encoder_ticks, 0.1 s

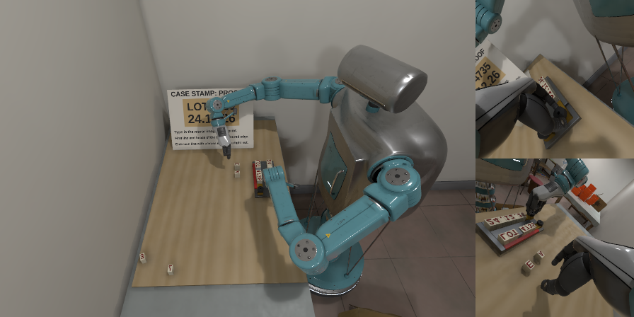R joints 83 33 -75 63 -69 82 109, 547 -181 107, -7 -4 -100, -15 99 -3, 22, tips 15 21 124, 15 73 125, 6 43 74. L joints 70 29 -83 114 74 -58 -15, 355 -14 56, -1 0 -100, 9 100 0, 12, tips 16 -28 124, 15 -66 125, 7 -44 63. Torso joints 276. Base. Camera 513 650 925, -1 -70 -72, -100 3 -1
2997,2426,1191,2768,1260,2979,3283,22,15,21,124,15,73,125,6,43,74,2848,2378,1107,3345,2892,1393,1881,12,16,-28,124,15,-66,125,7,-44,63,276,0,0,2048

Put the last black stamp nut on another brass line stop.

2997,2427,1191,2769,1260,2979,3283,22,15,21,124,16,73,125,6,43,74,2885,2314,1100,3221,3106,1305,1509,0,14,-36,122,17,-56,122,7,-45,63,276,0,0,2048
